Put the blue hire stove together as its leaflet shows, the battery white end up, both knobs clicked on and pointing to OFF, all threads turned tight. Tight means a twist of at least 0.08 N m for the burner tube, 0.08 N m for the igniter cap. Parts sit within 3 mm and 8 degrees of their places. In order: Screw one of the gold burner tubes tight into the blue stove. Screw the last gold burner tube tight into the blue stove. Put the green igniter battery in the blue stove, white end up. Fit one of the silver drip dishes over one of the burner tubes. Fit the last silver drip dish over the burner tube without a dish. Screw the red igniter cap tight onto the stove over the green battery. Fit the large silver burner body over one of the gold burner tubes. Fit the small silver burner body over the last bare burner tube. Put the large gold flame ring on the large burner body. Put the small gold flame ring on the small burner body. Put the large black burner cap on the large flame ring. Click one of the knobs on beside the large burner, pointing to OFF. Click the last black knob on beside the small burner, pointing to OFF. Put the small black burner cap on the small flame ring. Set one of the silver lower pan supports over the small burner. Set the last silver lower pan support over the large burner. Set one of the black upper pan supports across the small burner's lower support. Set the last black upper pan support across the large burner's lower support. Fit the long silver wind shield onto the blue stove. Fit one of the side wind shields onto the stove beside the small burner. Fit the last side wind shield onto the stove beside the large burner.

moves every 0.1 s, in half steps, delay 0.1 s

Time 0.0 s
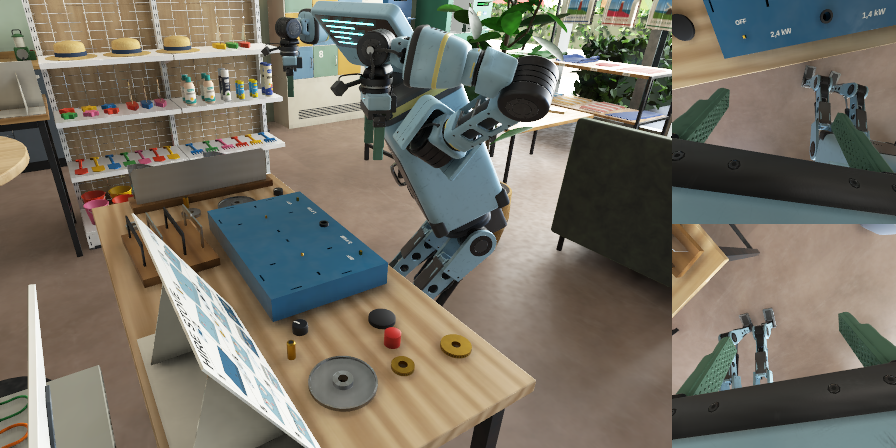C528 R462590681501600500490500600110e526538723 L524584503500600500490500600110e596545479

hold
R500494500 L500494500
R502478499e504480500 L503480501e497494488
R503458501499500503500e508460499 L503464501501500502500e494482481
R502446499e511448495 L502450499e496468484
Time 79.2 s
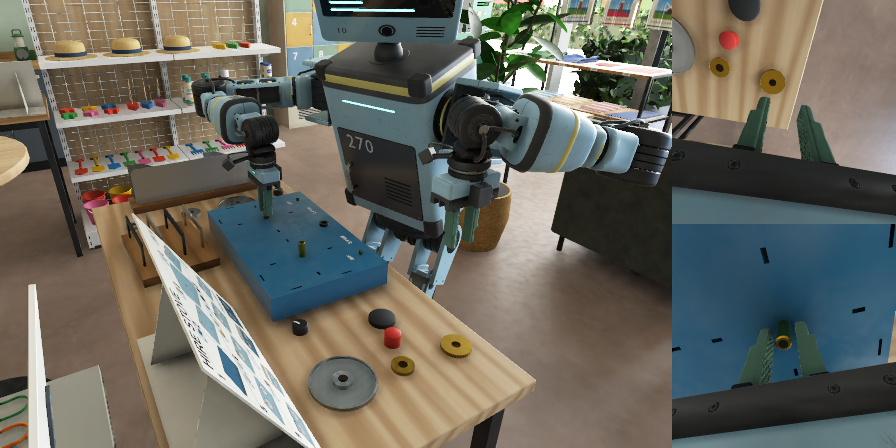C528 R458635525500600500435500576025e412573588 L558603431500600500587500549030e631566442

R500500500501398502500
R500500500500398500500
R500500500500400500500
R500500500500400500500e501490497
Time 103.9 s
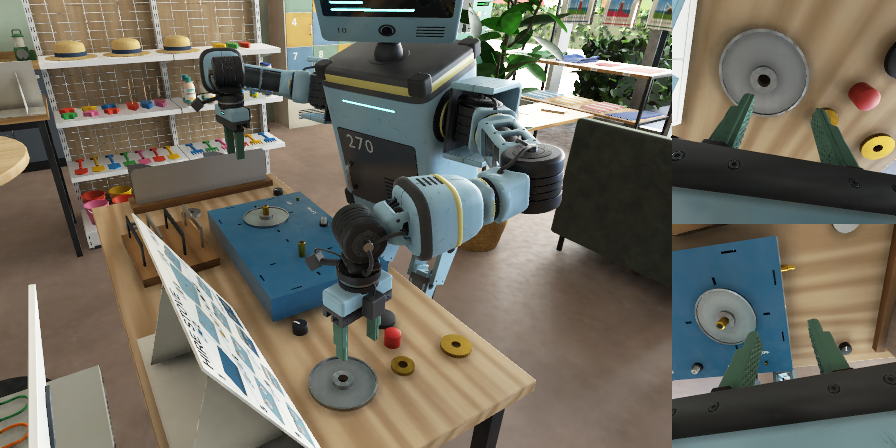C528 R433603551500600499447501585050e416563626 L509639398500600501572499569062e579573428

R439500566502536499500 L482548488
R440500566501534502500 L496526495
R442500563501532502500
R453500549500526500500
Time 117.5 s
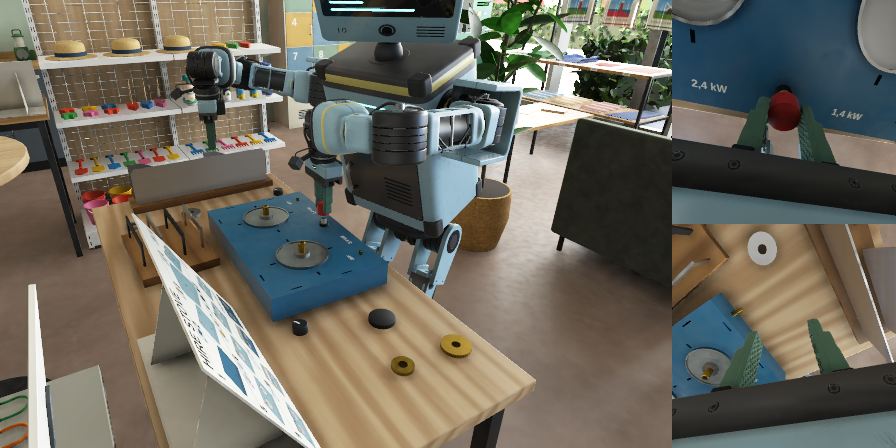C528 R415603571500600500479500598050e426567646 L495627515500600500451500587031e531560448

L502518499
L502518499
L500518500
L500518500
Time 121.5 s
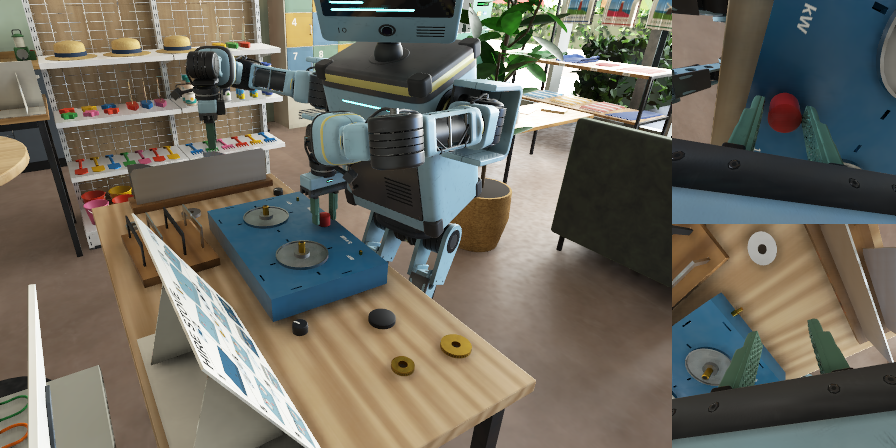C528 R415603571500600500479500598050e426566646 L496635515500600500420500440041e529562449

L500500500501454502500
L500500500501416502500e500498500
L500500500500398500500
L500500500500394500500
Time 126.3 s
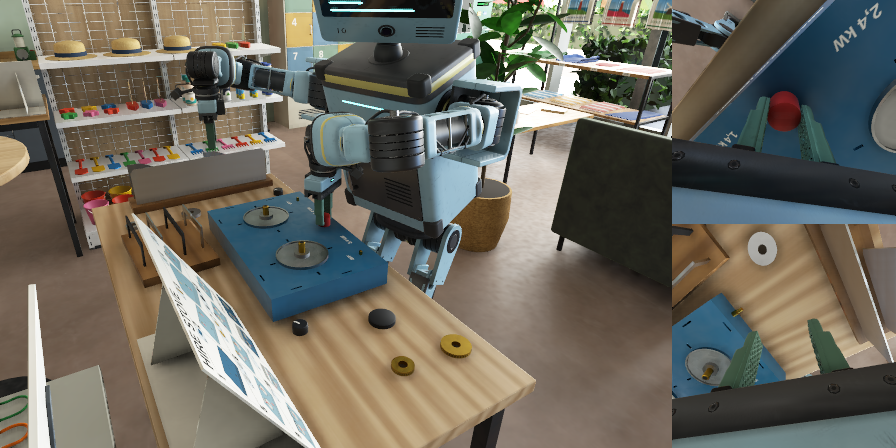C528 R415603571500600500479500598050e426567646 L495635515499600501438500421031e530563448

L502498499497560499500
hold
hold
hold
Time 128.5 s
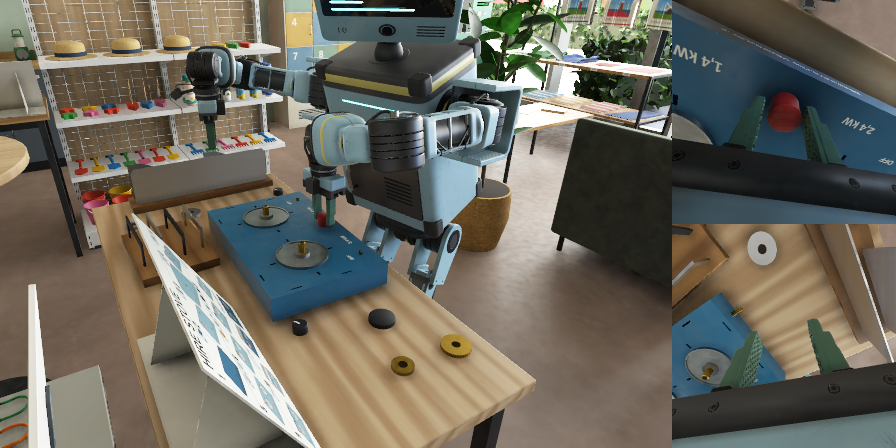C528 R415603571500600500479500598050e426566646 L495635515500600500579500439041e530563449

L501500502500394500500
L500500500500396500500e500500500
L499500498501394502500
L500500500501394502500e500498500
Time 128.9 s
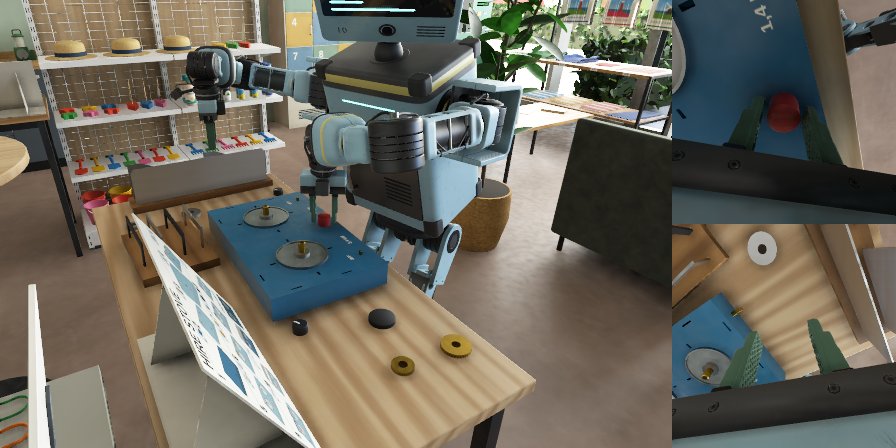C528 R415603571500600500479500598050e426566646 L495635515500600500599500515041e530563449

L501500502501394502500
L500498500500396500500
L500500500500396500500e500500500
L500500500501394502500
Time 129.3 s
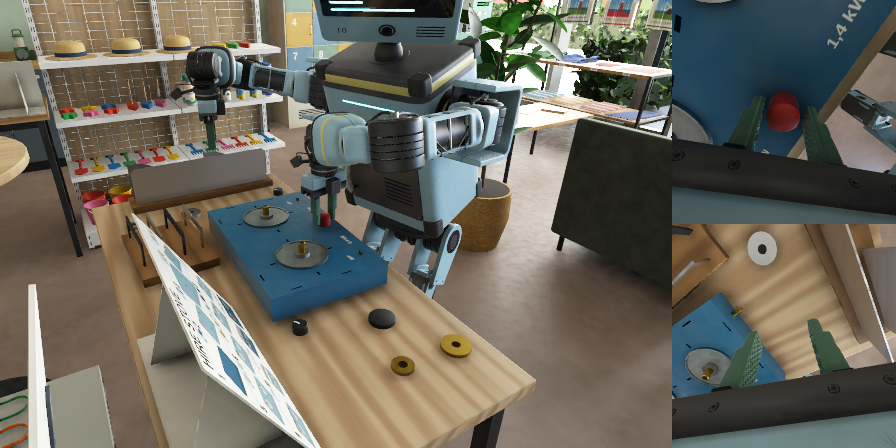C528 R415603571500600500479500598050e426566646 L495635515500600500557500582041e529563449

L500500500501402502500
L500500500500438500500
L500500500500480500500
hold
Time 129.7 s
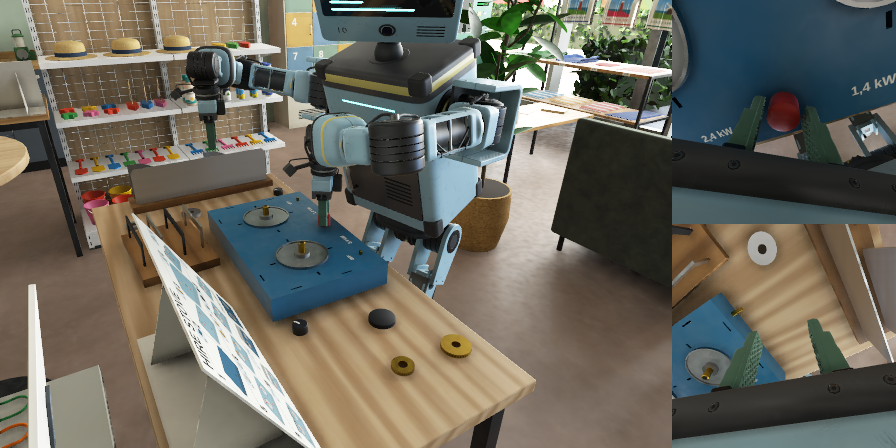C528 R415603571500600500479500598050e426566646 L495635515500600500504500600041e530564448

L500500500500500500460
hold
hold
hold
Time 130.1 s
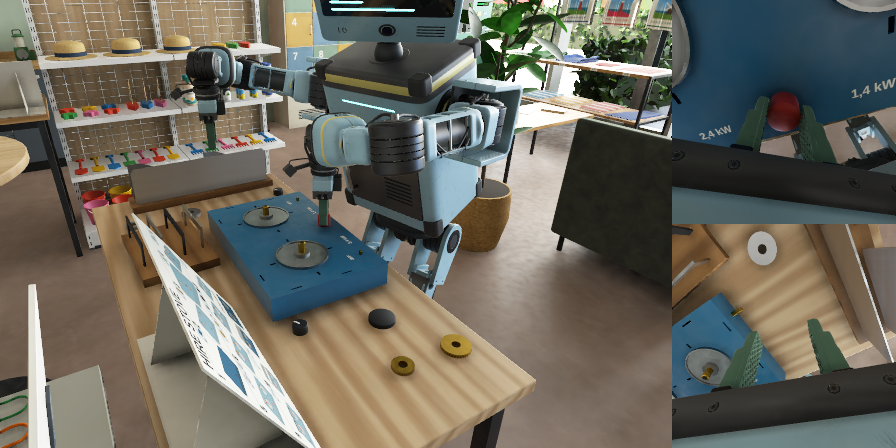C528 R415603571500600500479500598050e426566646 L495635515500600500503500600031e530564448

L500500500500508500500
L500500500500546500500e499494503
L500500500500586500500
L500500500499602498500
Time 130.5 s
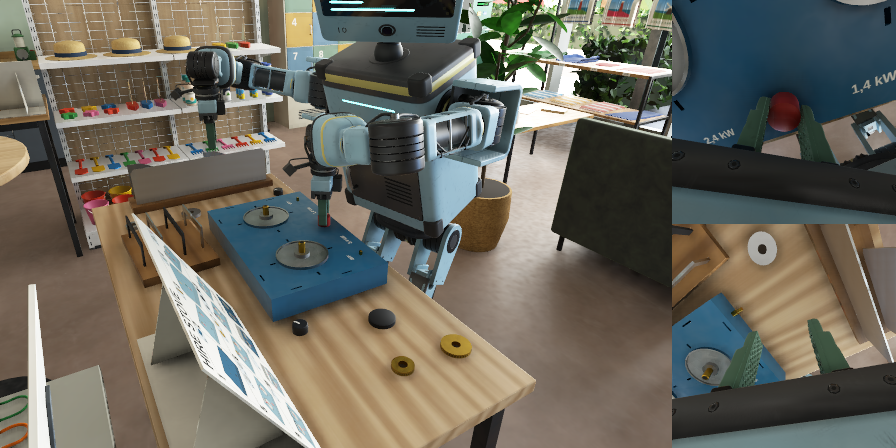C528 R415603571500600500479500598050e426566646 L495635515500600500528500596031e530564448

L500500500499604498500
L500500500499604498500e499494503
L500500500499606498500
L500500500499606498500
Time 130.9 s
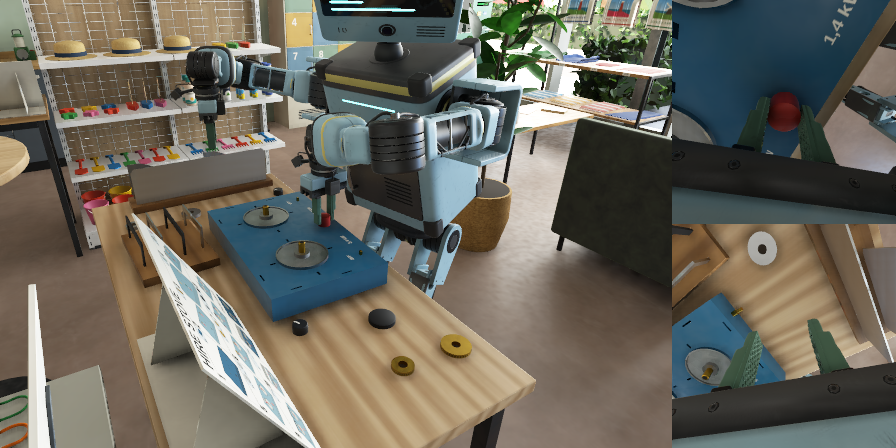C528 R415603571500600500479500598050e426566646 L495635515499600500588500547031e530563448

L500500500499604498500
L500500500499606498500
L500500500498606496500e495492504
L500500500498606496500
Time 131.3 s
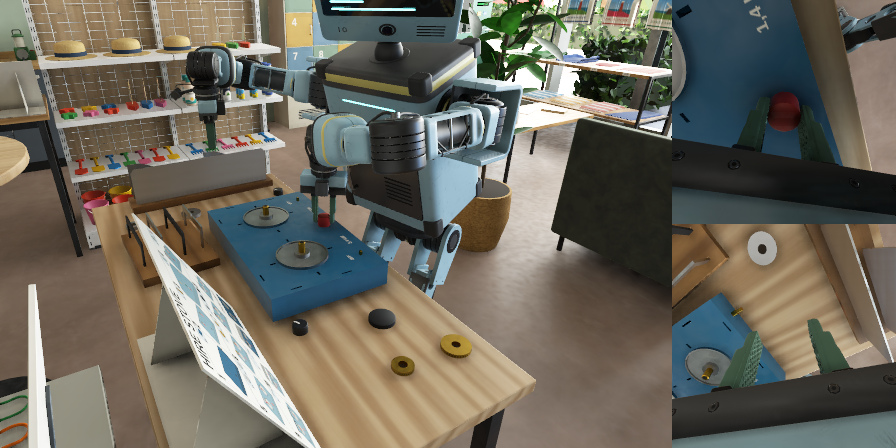C528 R415603571500600500479500598050e426566646 L495635515499600501595501469031e530563448

L500498500497604499500
L500498500497604499500
L500498500497604499500
L500498500497606499500
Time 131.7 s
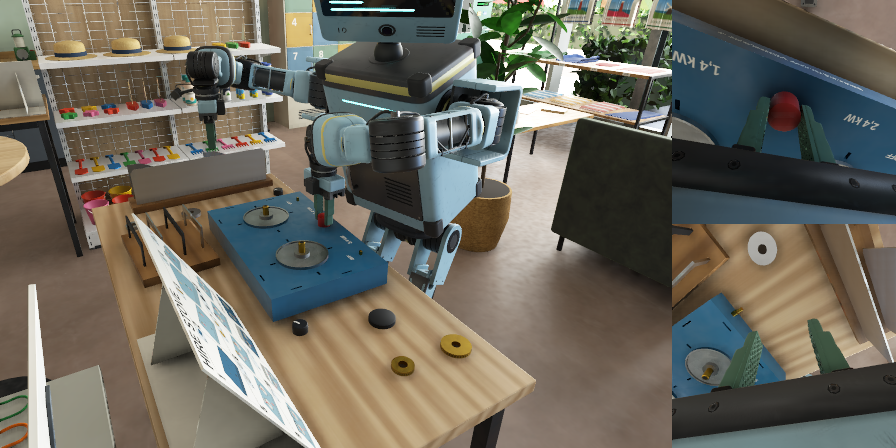C528 R415603571500600500479500598050e426566646 L495635515499600501544501410031e530563448

L500498500497606497500e495490504
L500498500497606497500
L500498500497604499500
L500498500498604501500
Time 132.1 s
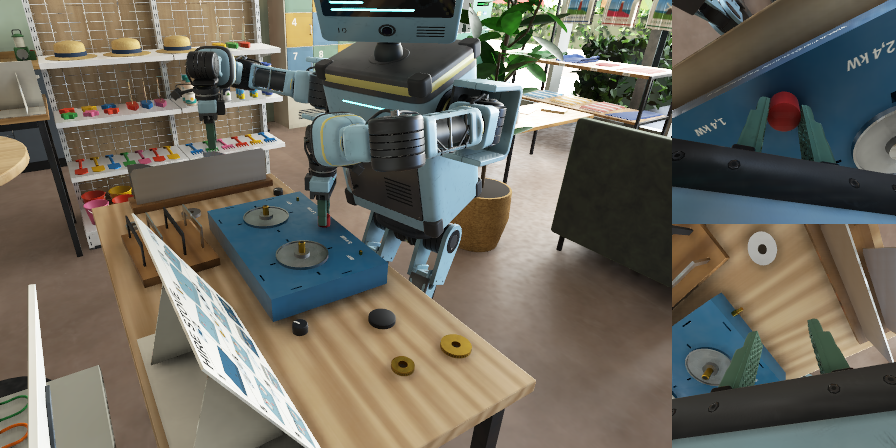C528 R415603571500600500479500598050e426567646 L495635515500600501465501406031e530563448

L500498500498598501500e497492503
L500498500498562501500
hold
L500498500498502501500
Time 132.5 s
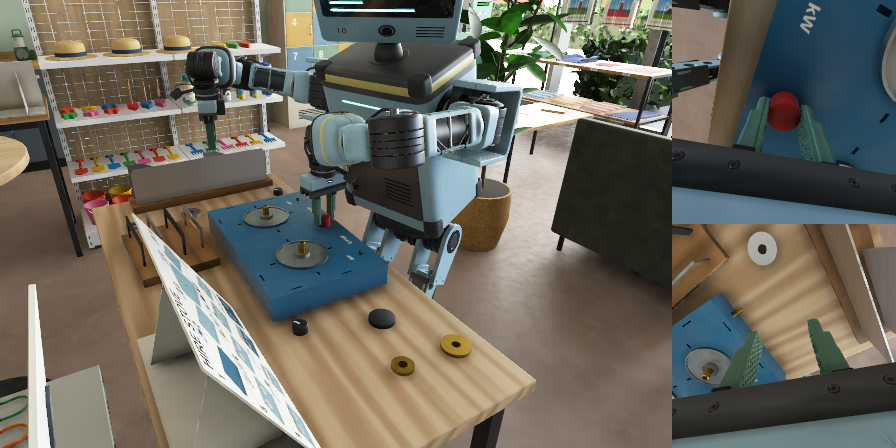C528 R415603571500600500479500598050e426567646 L495635515500600501420500440031e530562449

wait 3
L500496500
hold
hold
L500496500498500501510
hold
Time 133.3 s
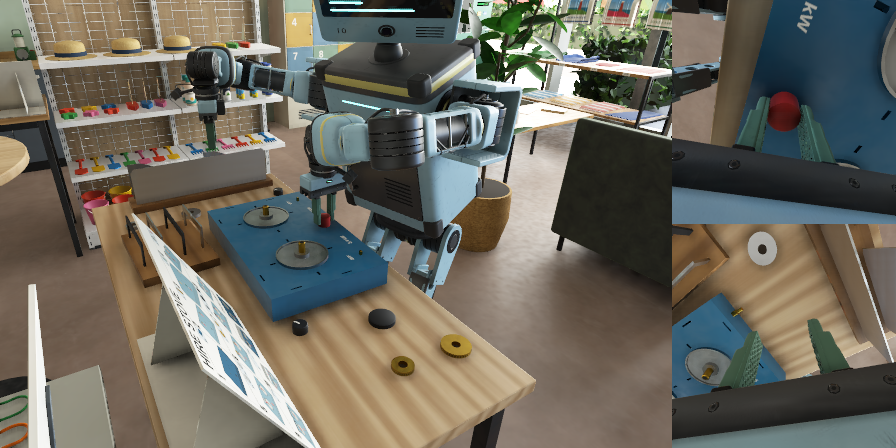C528 R415603571500600500479500598050e426567646 L495635515500600500420500440035e529562449

hold
L500500500
L500500500500476500500
L500500500500434500500
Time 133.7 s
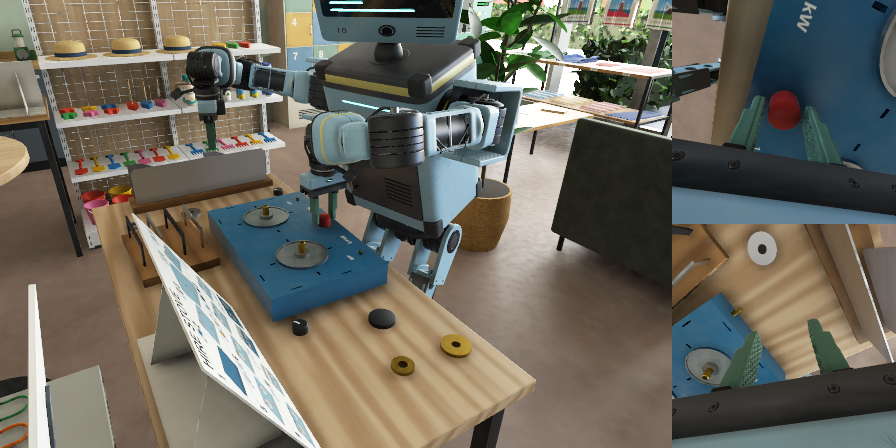C528 R415603571500600500479500598050e426567646 L495634515500600500425500434041e529562449

L500500500501406502500
L500500500501396502500e502498499
L500502500500394500500
L500500500500394500500
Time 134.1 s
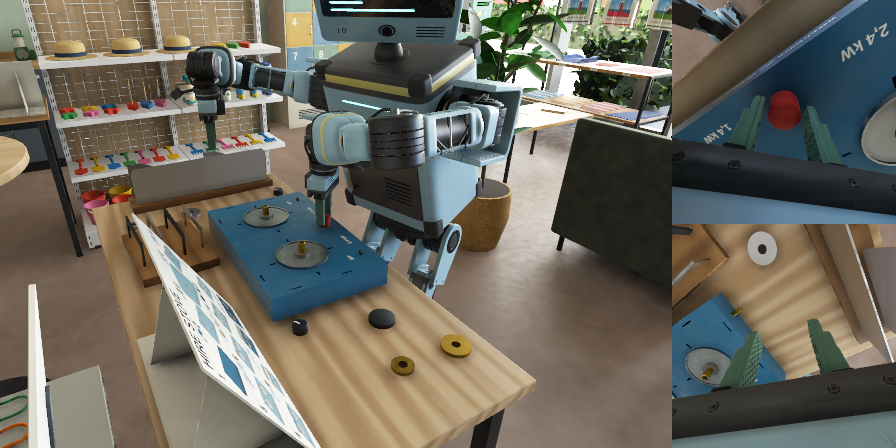C528 R415603571500600500479500598050e426566646 L495634515500600500491500400041e529562449

L500500500501394502500e500500500
L500500500499394503500
L500500500500394500500
L501500502500396500500e500500500
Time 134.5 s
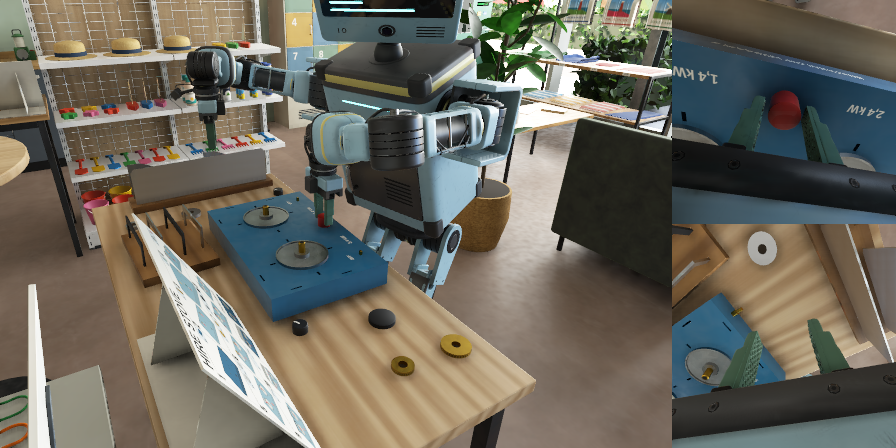C528 R415603571500600500479500598050e426567646 L495634515500600500566500424041e529563449

L500500500501394502500
L500500500501394502500e500498500
L500500500500396500500
L500500500500396500500
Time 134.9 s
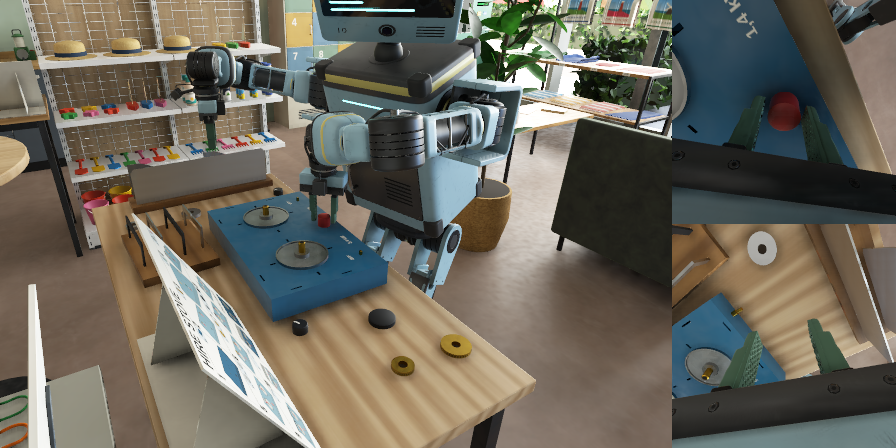C528 R415604571500600500479500598050e426567646 L495634515500600500600500494041e529563449

L500500500501394502500e501498502
L500500500501394502500
L500498500500394500500
L500502500500394500500
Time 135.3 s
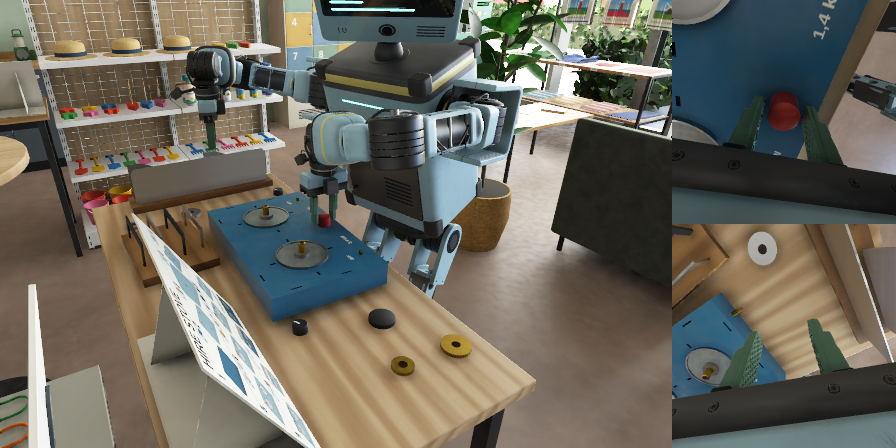C528 R415603571500600500479500598050e426566646 L495634515500600500573500569041e530563449

L500500500501396502500e500498500
L500500500501394502500
L500500500500420500500
L500500500500462500500
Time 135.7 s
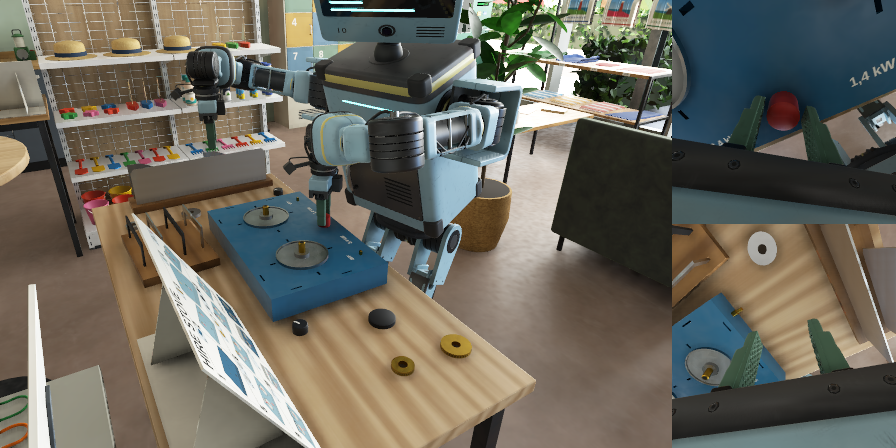C528 R415603571500600500479500598050e426567646 L495635515500600500508500600041e529563449

hold
hold
L500500500500500500460
hold
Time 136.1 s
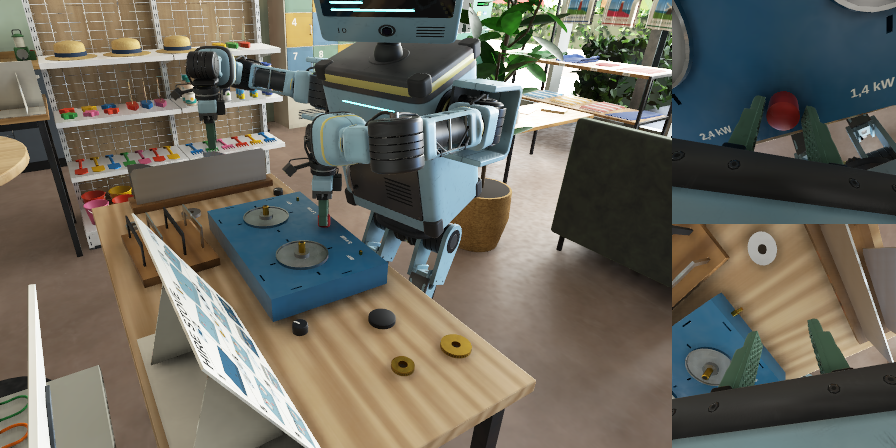C528 R415603571500600500479500598050e426567646 L495634515500600500504500600037e529563448

hold
hold
L501500502500524500500
L501500502500568500500
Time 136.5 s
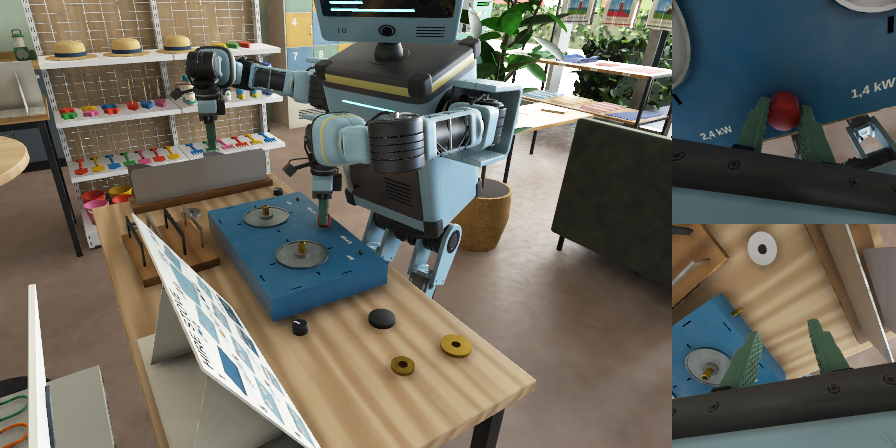C528 R415603571500600500479500598050e426567646 L495635515500600500511500599031e530563448

L501500502499596498500e500494500
L501500502499604498500
L501500502499606498500
L500500500499606498500
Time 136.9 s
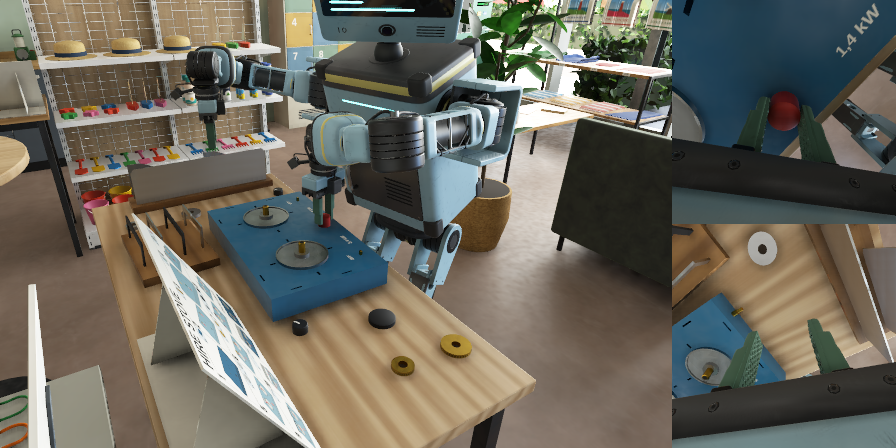C528 R415603571500600500479500598050e426566646 L495635515499600500577500564031e530563449

L500498500499606498500e500494500
L500498500499606498500
L500498500499606498500
L500498500499604498500
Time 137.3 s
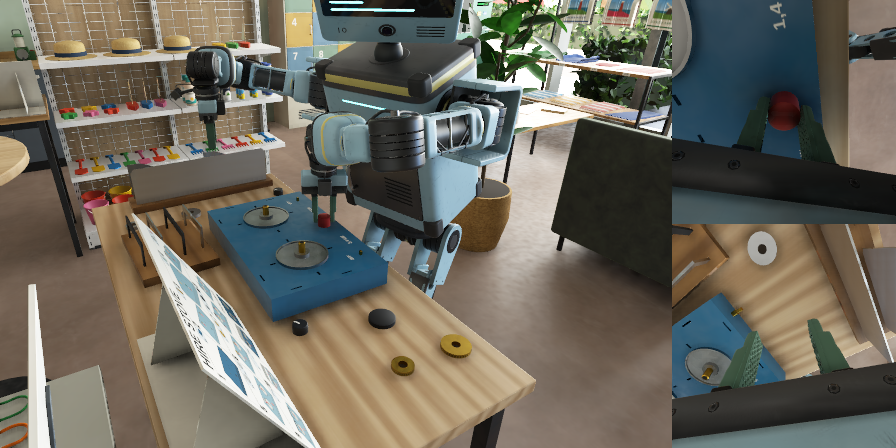C528 R415603571500600500479500598050e426567646 L495635515499600500599501488031e530563448

L500498500499604498500e497494503
L500498500499606498500
L500498500498606496500
L500498500497606497500
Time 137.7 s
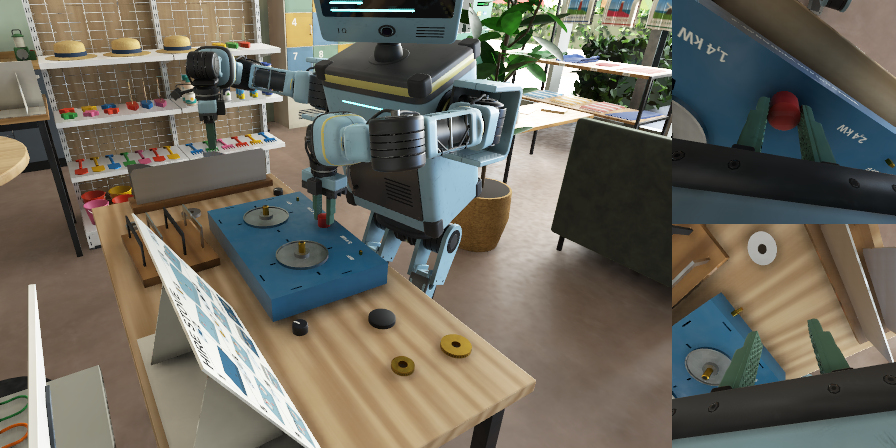C528 R415603571500600500479500598050e426567646 L495635515500600501561501420031e530563448

L500498500497606499500e498492505
L498498501499604498500
L498498501499606498500
L498498501497606499500
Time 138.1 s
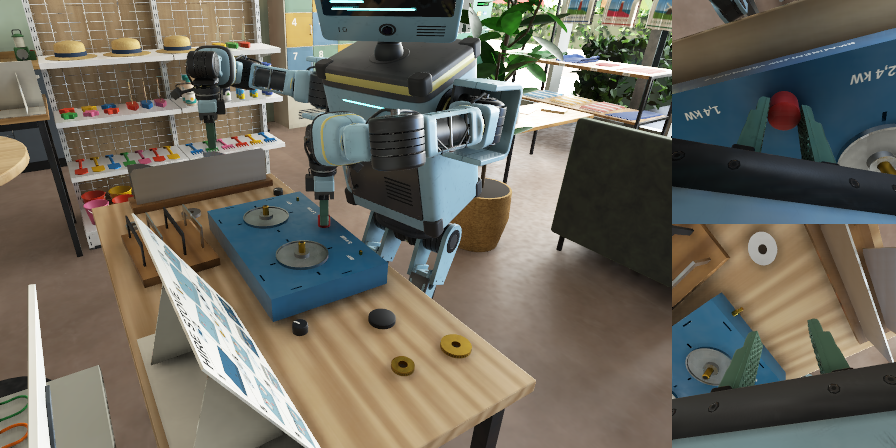C528 R415603571500600500479500598050e426566646 L495635515500600501486501401032e530562449

L501498502500608500500
L500498500500610500500e500494500
L502500499497586499500
L500500500497542499500
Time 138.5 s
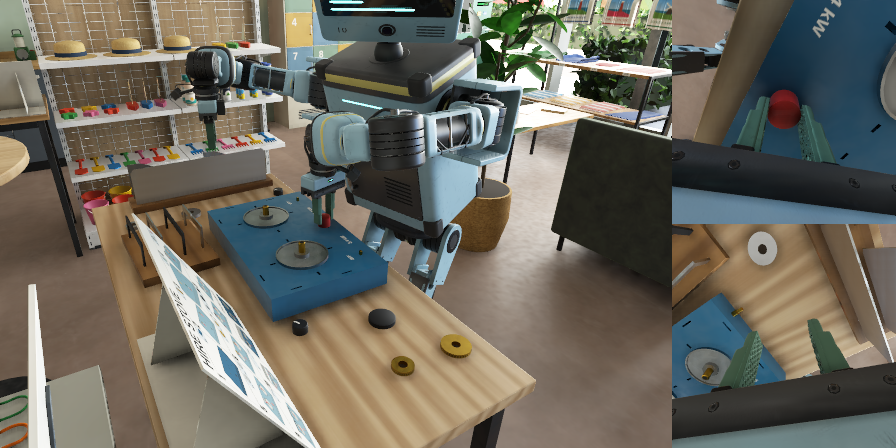C528 R415603571500600500479500598050e426567646 L495634515500600500424500435031e529562449

L500500500500514500500
hold
hold
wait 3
L500502500
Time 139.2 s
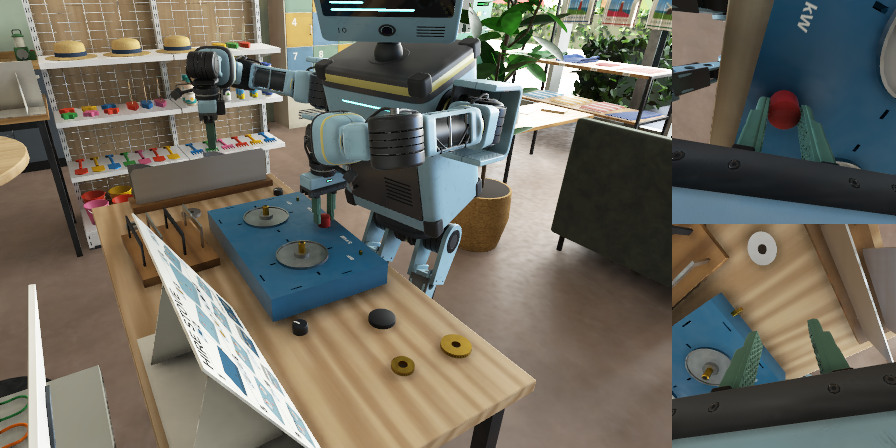C528 R415603571500600500479500598050e426566646 L495634515500600500420500439031e529562449

hold
hold
L500502500500502500515
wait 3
R495510498500494500504 L500484500
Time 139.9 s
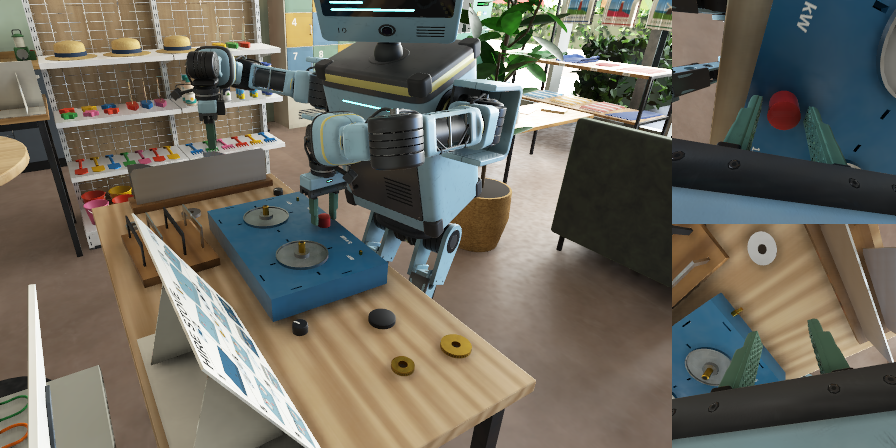C528 R415603571500600500479500598050e426567646 L495635515500600500420500440046e529562449

R485528491500482500500 L500458500
R475544486500472500505 L500436500
R470552484501466502500 L500420500
R470556484501464502506 L504414494500494500500e520446496
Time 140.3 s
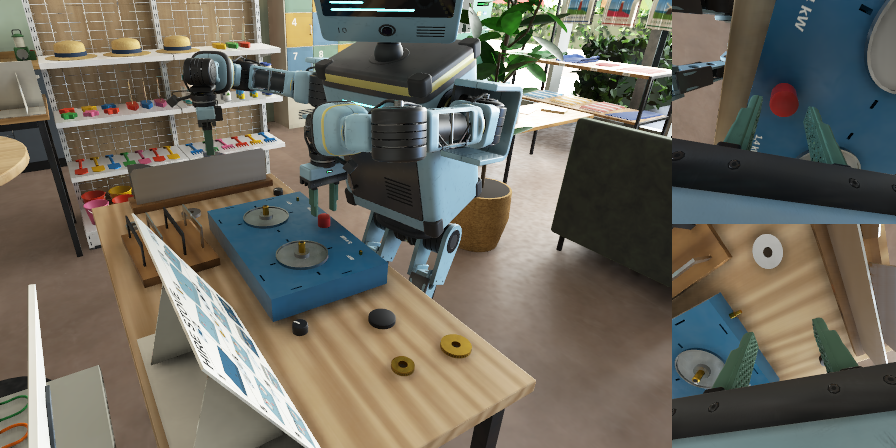C528 R411611569500600500464500593060e424568644 L495624515500600500420500440046e531555448

R472558484500462500500e491502484 L511414485499484498500e529444492
R470560484500462500506 L522422469499468498500e546450481
R467556483499462503500 L535440453500452500500e563462470
R472558484500462500505 L545464441500440500500e575474463
